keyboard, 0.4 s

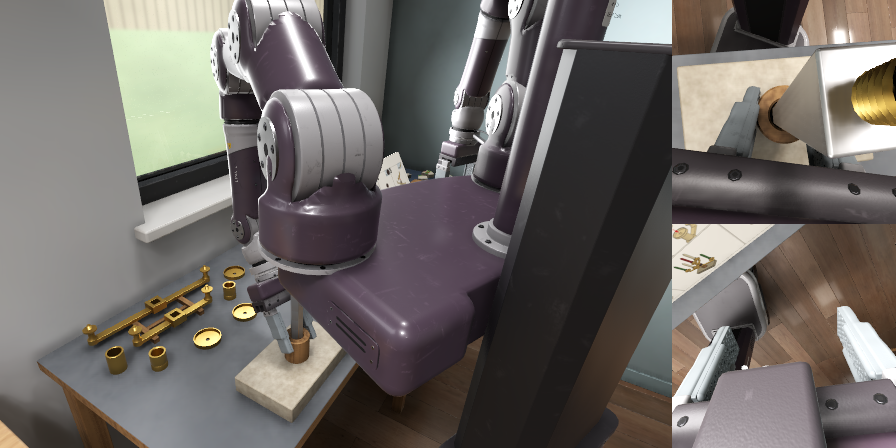R 312 343 916, 0 100 0, 81 0 58, 94. L -46 506 545, 40 82 -41, -71 0 -70, 44. Base. Camera 582, 2 44 90, 100 -5 0

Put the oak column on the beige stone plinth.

L> z12
